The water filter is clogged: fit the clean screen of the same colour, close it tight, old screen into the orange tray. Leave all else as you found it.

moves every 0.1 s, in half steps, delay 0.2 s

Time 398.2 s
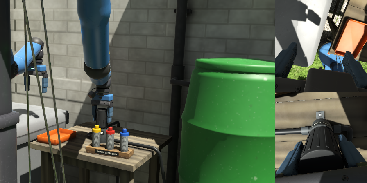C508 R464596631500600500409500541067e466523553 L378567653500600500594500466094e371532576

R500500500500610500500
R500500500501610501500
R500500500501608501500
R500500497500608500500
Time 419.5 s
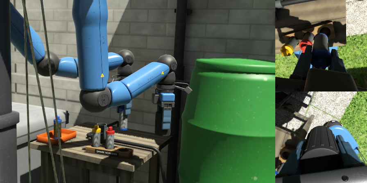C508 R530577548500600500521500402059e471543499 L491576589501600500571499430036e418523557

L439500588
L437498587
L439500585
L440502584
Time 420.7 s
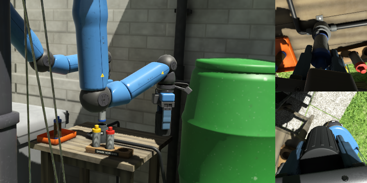C508 R530577548500600500521500402059e471543499 L464578631500600499571499430036e408521575

L500522500503500500500
L500520500
L500518497
L500522500
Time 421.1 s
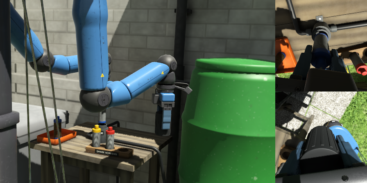C508 R530577548500600500521500402059e471543499 L464581632500600500571500430036e408521574

L500528500
L500536500
L499544499
L500540500
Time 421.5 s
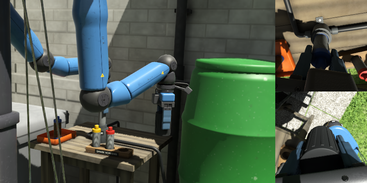C508 R530577548500600500521500402059e471543499 L464586631500600501571500430036e408521574

L500532500
L500520500
L500512500
L500506500
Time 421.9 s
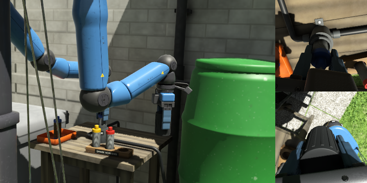C508 R530577548500600500521500402059e471543499 L464594631500600501571500430036e409520575

hold
hold
hold
L500500500
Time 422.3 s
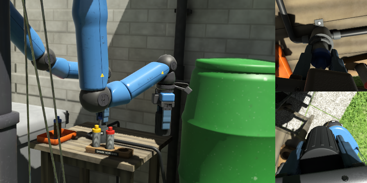C508 R530577548500600500521500402059e471543499 L464596631500600501571500430036e409520576

hold
L500500500
hold
hold
hold
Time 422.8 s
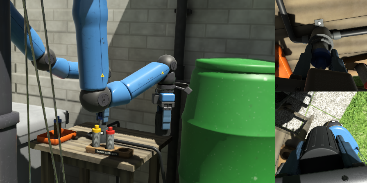C508 R530577548500600500521500402059e471543499 L464596632500600501571500430036e409520576

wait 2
R485498521500492500500 L500500500500500500516
R465498544500484500500 L500496500
R448496564500478500500 L499476499
R439496577501472501500 L496454499
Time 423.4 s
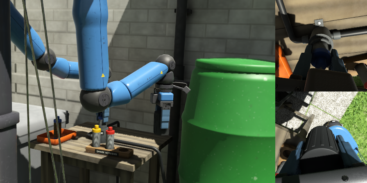C508 R528577551500600500525500403059e472543499 L464596631500600501571500430036e409519576

R433496583501470501500 L490430499
R433496583501470501500 L480416497
R433494583501470501500 L449436492
R433494583501470501500 L416466488
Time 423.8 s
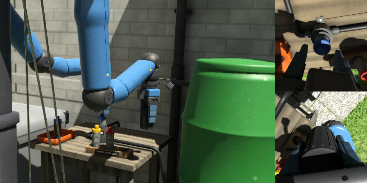C508 R514577568500600500544500410059e473542503 L463584631500600501571500430052e407522574

R432496584500470500500 L399488485
R432496584500470500500 L397498485
R434494584501470501500 L395504487
R436494583501470501500 L398504487
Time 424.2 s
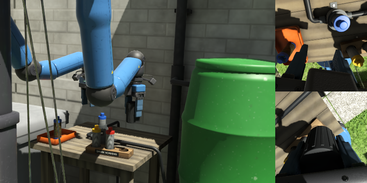C508 R499576587500600499564499423059e474541513 L445577629501600501571500430052e396530568

R439496580501468501500 L399502485
R440496576501466501500 L399502485
R439496577501470501500 L399502485
R436496583503476500500 L407502487
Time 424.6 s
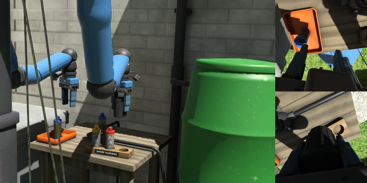C508 R485575605500600499580500441059e473537527 L422577626501600501571500430052e383537560

R434498584503476500500 L429502489
R436500580500474500500 L456502493
R450516566500476500500 L480500497
R465534547501482501500
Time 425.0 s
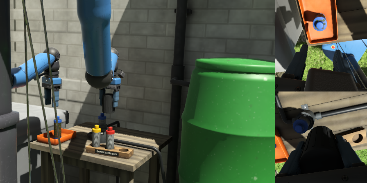C508 R471575623500600500591500458059e469530542 L404578623501600501571500430052e375540552

R483554523
R496564507
R501558499
R503542497
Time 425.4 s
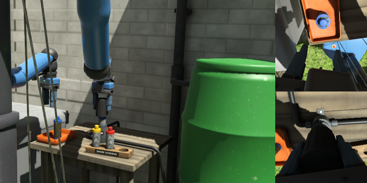C508 R464584632500600500595500468059e466524552 L403578623500600501571500430052e374541551

R501522499
R500506500
hold
hold
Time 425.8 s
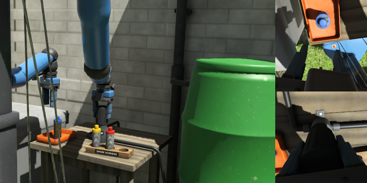C508 R464592631499600500595501468059e466524552 L403578623500600501571500430052e374541551

R501502499
R501508499
R501510499
R500510500
R500510500
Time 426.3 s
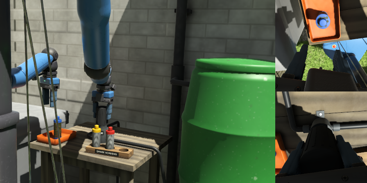C508 R464593631500600500595500468059e466523552 L403578623500600501571500430052e374541551

R500508500
hold
L500500500
hold
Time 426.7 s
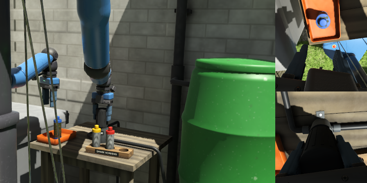C508 R464595632500600500595500468059e466523553 L403578623500600501571500430052e374541551

hold
R501500499
R501498499
R501496499
hold
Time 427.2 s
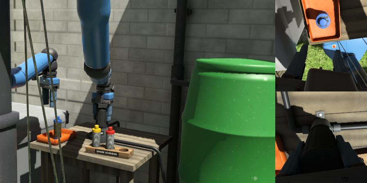C508 R464595632500600500595500468058e466523553 L403578623500600501571500430052e374541551

hold
R500498500
R500502500
R500506500
R501510499
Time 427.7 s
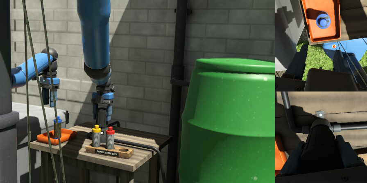C508 R464595632500600500595500468058e466523552 L403578623500600501571500430052e374541551

hold
hold
R501508499
hold
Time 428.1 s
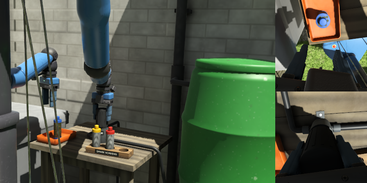C508 R464595632500600500595500468058e466523553 L403578623500600501571500430052e374541551

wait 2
R503506497
R500506497
hold
R499508499
hold
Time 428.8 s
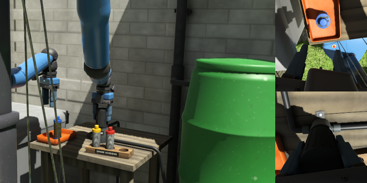C508 R464595632500600500595500468058e466523553 L403578623500600501571500430052e374541551

R499506501
hold
R501508501
hold
R503506503
hold
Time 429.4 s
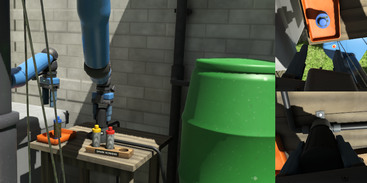C508 R464595632500600500595500468058e466523553 L403578622500600501571500430052e374541551

R504506501
R506506500
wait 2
R506506497
R506506494
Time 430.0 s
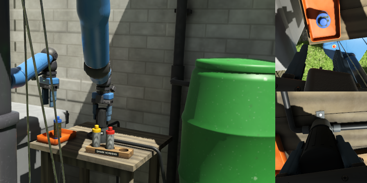C508 R464595632500600500595500468058e466523553 L402578623500600501571500430052e374541551

R504508496
R503508494
R501508493
hold
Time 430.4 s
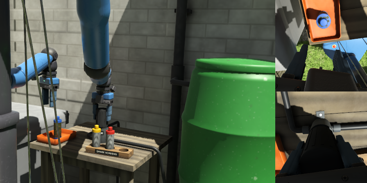C508 R464595632500600500595500468058e466523552 L402578623500600501571500430052e374541551

R499508493
hold
R497508494
hold
